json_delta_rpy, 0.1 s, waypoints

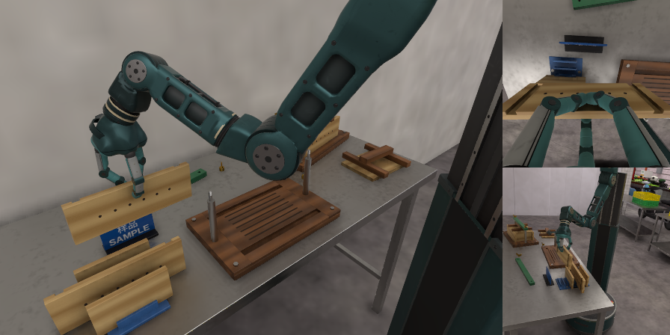R 544 -109 209, 1 0 -100, -97 -26 -1, 7, tips 0 -6 150, 5 3 151, -20 12 152. Base. Camera 247 418 573, 7 -86 -51, -100 -8 -2

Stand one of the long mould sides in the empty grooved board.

{"arm": {"position": {"x": -98.2, "y": -27.5, "z": 70.0}, "rotation": {"roll": -1.7, "pitch": -2.9, "yaw": 4.1}, "grip": 0.20, "thumb": {"thumb_x": 0.0, "thumb_y": 25.1, "thumb_z": -18.6}, "index": {"index_x": -32.2, "index_y": -18.5, "index_z": -31.9}, "middle": {"middle_x": 37.0, "middle_y": -21.0, "middle_z": -27.0}}}
